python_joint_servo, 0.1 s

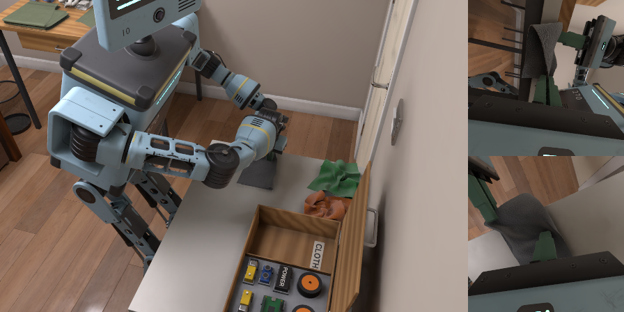R joints 92 -12 -95 67 73 -70 1, 423 187 16, 0 21 -98, 99 -17 -3, 0. L joints 23 50 -27 80 144 -80 -29, 342 264 3, 1 -100 0, -1 0 100, 2. Torso joints 437. Base. Camera 643 -932 1096, -22 69 -69, 96 29 -2
right.servo_j([1.603, -0.216, -1.660, 1.165, 1.269, -1.216, 0.014])
right.gripper.move(0.000)
left.servo_j([0.395, 0.865, -0.477, 1.392, 2.518, -1.404, -0.502])
left.gripper.move(0.002)
torso.move(0.437)
base.move(0.000, 0.000, 0.000)

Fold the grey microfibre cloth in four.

right.servo_j([1.600, -0.217, -1.661, 1.161, 1.269, -1.214, 0.010])
right.gripper.move(0.002)
left.servo_j([0.404, 0.863, -0.478, 1.380, 2.517, -1.412, -0.500])
left.gripper.move(0.000)
